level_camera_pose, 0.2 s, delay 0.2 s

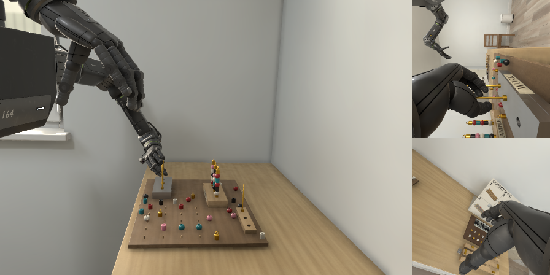R -137 38 417, 0 100 0, 100 0 -9, 81, tips 13 -10 103, 18 89 104, 3 90 105, -11 90 102, -24 88 86. L -138 341 1063, 65 60 -47, 33 33 88, 16, tips 12 -25 105, 20 -53 105, 6 -53 105, -8 -34 55, -18 -33 50. Base. Camera 416, 1 20 98, 100 -3 0
R466510354500600500600500491081t500500500i500500500m500500500r500500500l500500500 L466585516565560453533533588016t500500500i500500500m500500500r500500500l500500500 B500500500

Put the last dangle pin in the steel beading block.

L460576518565560453533533588016m500501500r500500499
